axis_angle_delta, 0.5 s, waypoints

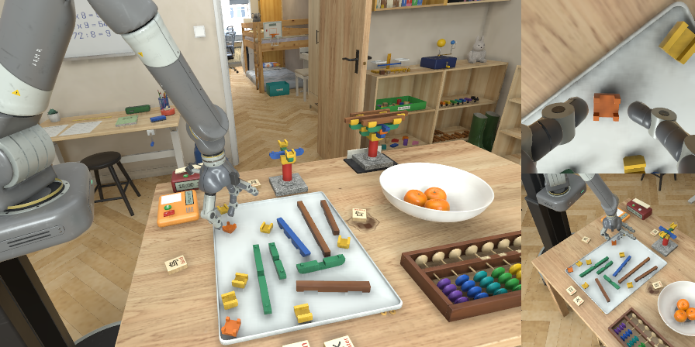R 473 -29 56, 4 2 -100, 83 55 4, 38, tips 0 -32 176, 30 125 157, 0 30 178, -30 125 157. Base. Camera 276 -743 552, 37 81 -45, 89 -44 -7

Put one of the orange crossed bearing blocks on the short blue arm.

position: 0.0 0.0 -2.6; rotation: -0.74 0.67 -0.06 0.4; gripper: 3.8; thumb: 0.0 0.0 0.0; index: 0.0 0.0 0.0; middle: 0.0 0.0 0.0; ring: 0.0 0.0 0.0
base: 0.0 0.0 0.0
